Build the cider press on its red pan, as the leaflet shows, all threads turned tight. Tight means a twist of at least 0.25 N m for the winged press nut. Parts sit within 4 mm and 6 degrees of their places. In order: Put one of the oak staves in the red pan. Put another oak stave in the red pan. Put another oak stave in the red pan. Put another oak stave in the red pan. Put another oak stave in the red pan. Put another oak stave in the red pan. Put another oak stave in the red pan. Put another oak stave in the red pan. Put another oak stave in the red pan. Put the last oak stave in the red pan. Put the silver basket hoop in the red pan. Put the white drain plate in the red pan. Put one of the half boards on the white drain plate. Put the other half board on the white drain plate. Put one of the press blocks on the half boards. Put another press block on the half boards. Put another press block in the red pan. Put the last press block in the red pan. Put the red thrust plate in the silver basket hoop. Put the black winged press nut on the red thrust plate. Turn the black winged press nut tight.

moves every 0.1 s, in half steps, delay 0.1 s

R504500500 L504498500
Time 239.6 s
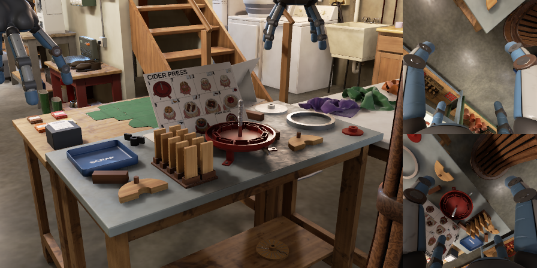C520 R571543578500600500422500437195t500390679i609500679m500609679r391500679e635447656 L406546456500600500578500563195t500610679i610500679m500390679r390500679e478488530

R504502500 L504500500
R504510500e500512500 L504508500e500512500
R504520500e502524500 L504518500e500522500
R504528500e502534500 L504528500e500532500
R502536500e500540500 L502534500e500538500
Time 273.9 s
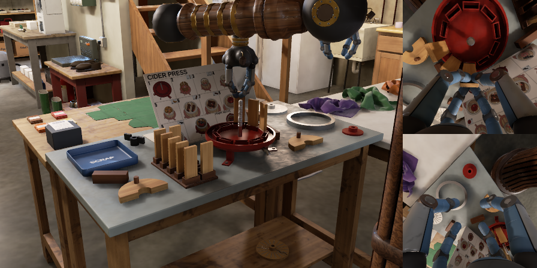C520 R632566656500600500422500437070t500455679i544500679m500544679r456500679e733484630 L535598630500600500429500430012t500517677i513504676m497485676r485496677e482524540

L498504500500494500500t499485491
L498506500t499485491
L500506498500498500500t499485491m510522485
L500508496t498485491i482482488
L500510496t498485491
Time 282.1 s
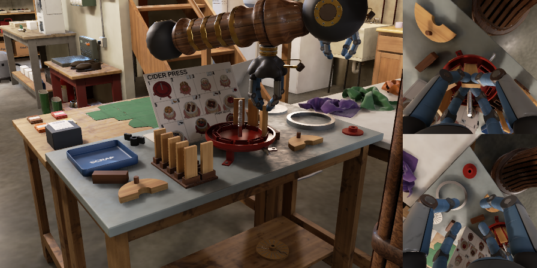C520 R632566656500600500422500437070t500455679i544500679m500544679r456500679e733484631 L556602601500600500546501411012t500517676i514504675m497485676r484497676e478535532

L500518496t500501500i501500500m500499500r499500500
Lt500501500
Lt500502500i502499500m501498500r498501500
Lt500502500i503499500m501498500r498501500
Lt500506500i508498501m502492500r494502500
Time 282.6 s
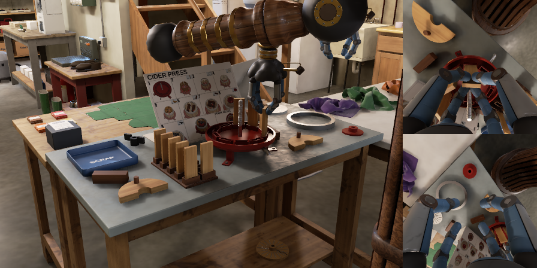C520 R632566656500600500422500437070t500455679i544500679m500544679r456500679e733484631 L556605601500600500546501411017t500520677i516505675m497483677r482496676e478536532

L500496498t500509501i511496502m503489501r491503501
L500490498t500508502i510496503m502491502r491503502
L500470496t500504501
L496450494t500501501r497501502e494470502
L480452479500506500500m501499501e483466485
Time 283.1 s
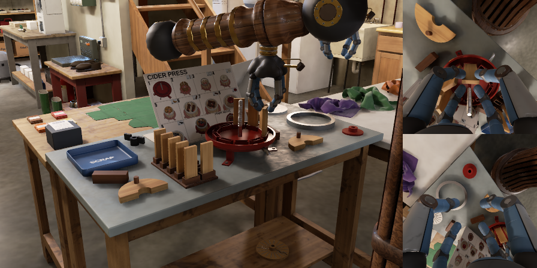C520 R632566656500600500422500437070t500455679i544500679m500544679r456500679e733484631 L556600601500600501546501411036t500529678i528501678m499472678r472499678e478535532

L461466461500514500500
L440484442500522498500
L424500427498528498500
L420512424498528500500e454500399
L420518424500528500500i501499500e460496393
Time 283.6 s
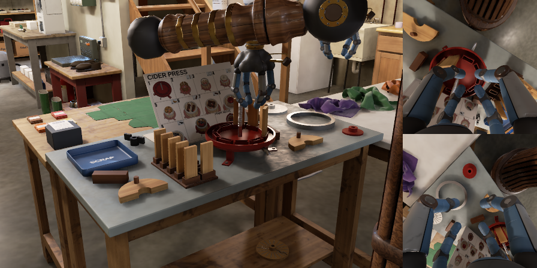C520 R632566656500600500422500437070t500455679i544500679m500544679r456500679e733484631 L541595587500600501528500404037t500529679i528501678m500471679r471499679e468531516

L422520426500528500500e466500388
L422524426498528502500e474502392
L420524426498528502500e480498389
L420526426498528500500e485496385
L422528426498528500500e494498390
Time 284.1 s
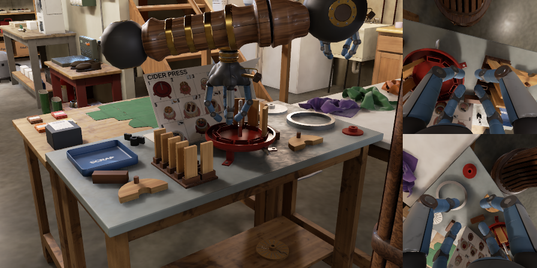C520 R632566656500600500422500437070t500455679i544500679m500544679r456500679e733484630 L519601566500600501501501400037t500529679i529500678m500471679r471500679e459530484

L429528431498526500500e501500402
L444530446500520500500e504500421
L463528465500514502500
L483516481
hold
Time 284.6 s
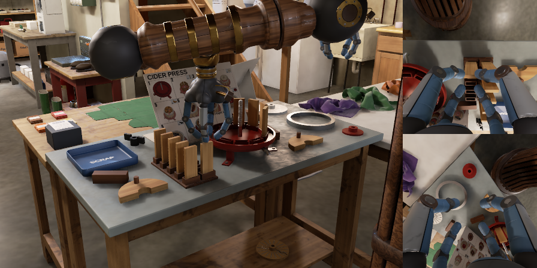C520 R632566656500600500422500437070t500455679i544500679m500544679r456500679e733484630 L504610552500600500481500402037t500529679i529500678m500471679r471500679e459530458

hold
L502498500500500500500
L500498498
hold
hold
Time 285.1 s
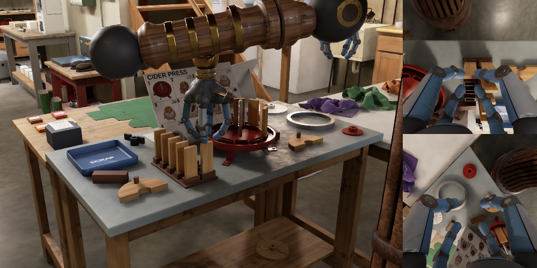C520 R632566656500600500422500437070t500455679i544500679m500544679r456500679e733484631 L504610552500600500481500402037t500529679i529500678m500471679r471500679e460530457

L500506498
L500516496t500498500i498500500m500503500r503500500
L502530496t500496500i496500500m500504500r504500500
L502538498t500493500i493500500m500507500r507500500
L502526498t500489500i489500500m500511500r511500500
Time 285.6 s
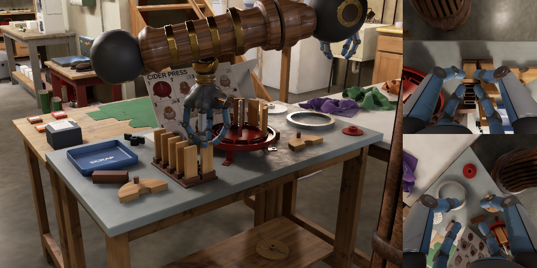C520 R632566656500600500422500437070t500455679i544500679m500544679r456500679e733484631 L504615552500600500482500402032t500526679i527500679m500474679r474500679e460533457

Lt500498499i496500498m500505498r505500498
Lt500492496i487500494m500514493r514500493
L500498498t500486491i480500487m500522486r522501486
Lt500482490i476499486m501525485r524501486
L500494498i479497487m503521487r521504487
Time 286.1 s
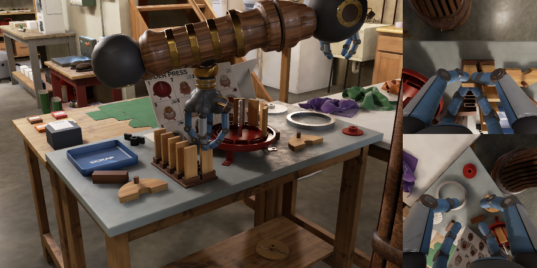C520 R632566656500600500422500437070t500455679i544500679m500544679r456500679e733484630 L504617552500600500482500402013t500517677i516503675m497485676r484496676e460535457

L500470498i483493490m505520488r520507488
L502444500i485492491r519508488
L507430516i485491491r519509488e492460531
L511432539i485490491e490460555
L517442569m505520488r519510488e492472587
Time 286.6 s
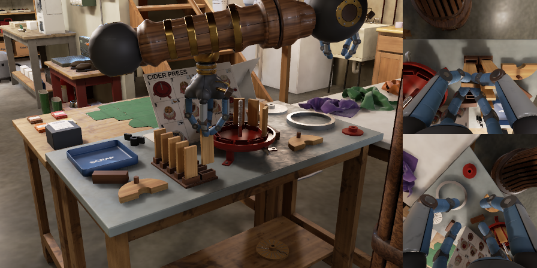C520 R632566656500600500422500437070t500455679i544500679m500544679r456500679e733484631 L504604554500600500481500402012t500517676i514505675m497485676r485496676e459529459

L525456594500498500500e496482611
L528468606i485488490m506520487r519512487e505486626
L528476608500498500500e511490620
L530482606i485487491r519513488e519494615
L530486606e527496614
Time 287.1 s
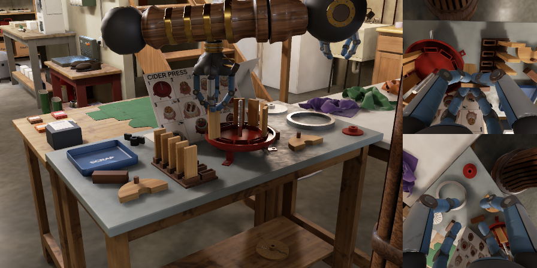C520 R632566657500600500422500437070t500455679i544500679m500544679r456500679e733484631 L511595582500600499483499401012t500517676i514504675m497485676r485496676e459523489

L528490608502498500500t499485491i485486491m507520488r519514488e532500610
L526492608e538496607
L526496608i485485490m508520487r519516487
L526498604504498502500
L523506589
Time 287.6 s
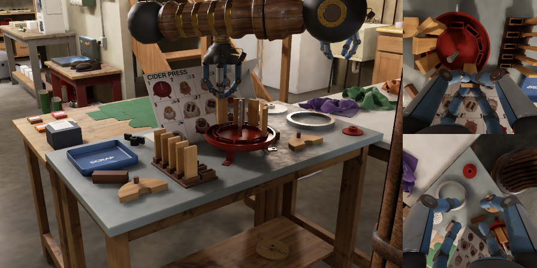C520 R632566656500600500422500437070t500455679i544500679m500544679r456500679e733484630 L519593614501600498484499401012t500517676i514504675m497485676r485497676e468522519

L517514567t499485490i485483490m509520487r520517487e537506559
L507524536e523506534
L498528506e509516511
L496518494e500518496
L498506494e500508498
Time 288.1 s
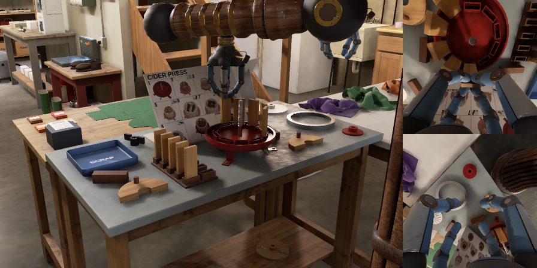C520 R632566656500600500422500437070t500455679i544500679m500544679r456500679e733484630 L522598627500600499485499401012t500517676i514504675m497485676r485497676e476524533

hold
Lt499485491m510520487
Lt499485491m511520487
L498502498t499485491
L496506498t499484490
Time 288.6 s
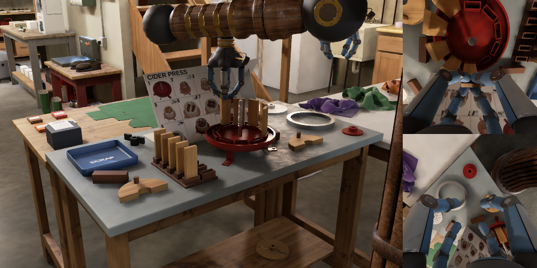C520 R632566656500600500422500437070t500455679i544500679m500544679r456500679e733484630 L522599627500600500485500401012t500517676i514504675m498485676r485497676e476524533

L498512496t499484490
L500516496t499484490m511520487
L500512496t499484490m512520487
Lt499484490
Lt498484490
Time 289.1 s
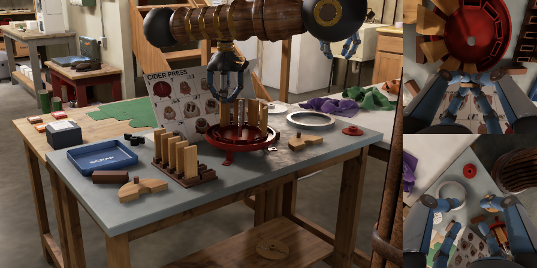C520 R632566656500600500422500437070t500455679i544500679m500544679r456500679e733484630 L522602627500600500485500401012t500517676i514504675m498485676r485497676e476526532

Lt498484490
L500500498t499488493i487491493m504516491r516509490
L500510498t500496498i496496498m503505497r505504497
L500518496t500501500i501500500m500499500r499500500
L500512496500498500500t500501500
L500500498t500502500i502499500m501498500r499501500
